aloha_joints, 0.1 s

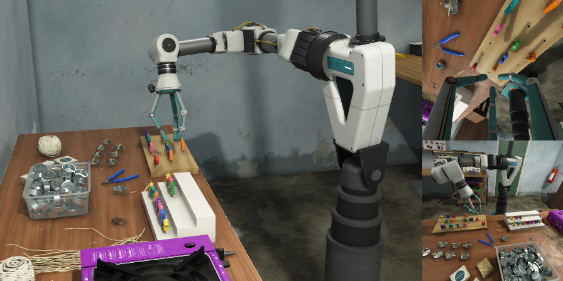R joints 117 94 -114 101 -73 82 7, 423 -419 103, 4 35 -94, -100 3 -3, 29, tips 0 -21 200, 18 11 200, -18 10 200. Torso joints 254. Base. Camera 894 1190 647, -33 -89 -31, -94 35 0
[2.045, 1.649, -1.981, 1.768, -1.267, 1.438, 0.120, 0.17, 0.000, -0.021, 0.200, 0.018, 0.011, 0.200, -0.018, 0.010, 0.200, 0.254, 0.000, 0.000, 0.000]

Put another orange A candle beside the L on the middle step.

[2.083, 1.678, -2.042, 1.795, -1.303, 1.386, 0.218, 0.17, 0.000, -0.021, 0.200, 0.018, 0.011, 0.200, -0.018, 0.010, 0.200, 0.252, 0.000, 0.000, 0.000]
